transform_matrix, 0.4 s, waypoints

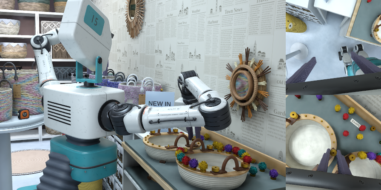R 398 -287 919, 26 3 -97, 12 -99 0, 24. L 327 296 1156, 0 0 -100, 0 -100 0, 128. Base. Camera -646 -1027 1274, 70 70 -14, 71 -70 2
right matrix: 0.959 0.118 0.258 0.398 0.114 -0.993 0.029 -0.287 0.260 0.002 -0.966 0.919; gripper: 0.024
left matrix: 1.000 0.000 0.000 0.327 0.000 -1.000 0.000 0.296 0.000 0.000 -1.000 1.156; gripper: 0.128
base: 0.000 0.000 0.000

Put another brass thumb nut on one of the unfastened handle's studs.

right matrix: 0.959 0.118 0.259 0.398 0.114 -0.993 0.031 -0.286 0.261 0.000 -0.965 0.907; gripper: 0.000
